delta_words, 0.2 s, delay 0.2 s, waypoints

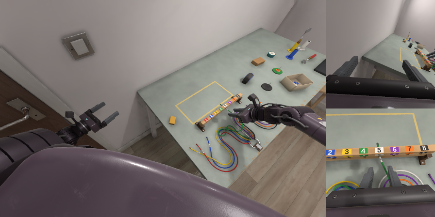R 398 622 376, -29 79 53, 81 -10 58, 34. L -271 538 346, 63 11 77, 77 -20 -60, 110. Base. Camera 1484, 0 84 54, 100 0 0

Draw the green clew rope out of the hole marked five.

R left 1 up 5 near 1 tipaway 0 L right 0 B500500500
